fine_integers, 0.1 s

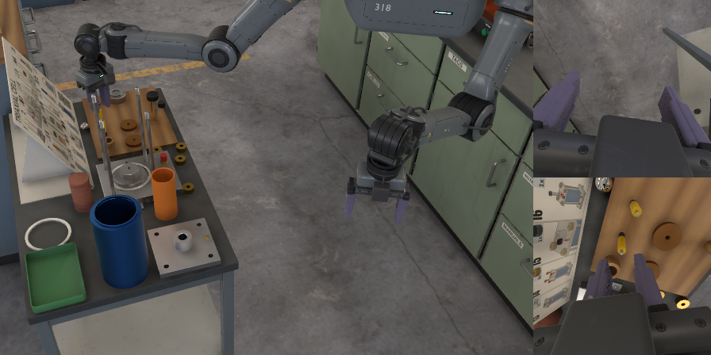R 11 -808 126, 0 0 -100, -84 54 0, 28. L 460 -55 252, 0 0 -100, 0 -100 0, 94. Base. Camera 1417 -209 1191, -74 -6 -67, -11 99 4
1085,-80806,12590,-15033,27545,-50,2823,46017,-5526,25193,-31415,-2,-2,9400,0,0,0

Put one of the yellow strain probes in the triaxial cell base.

1094,-80810,10692,-15049,27571,-2,2823,46025,-5535,25103,-31416,-2,-5,9400,-8,5,-2
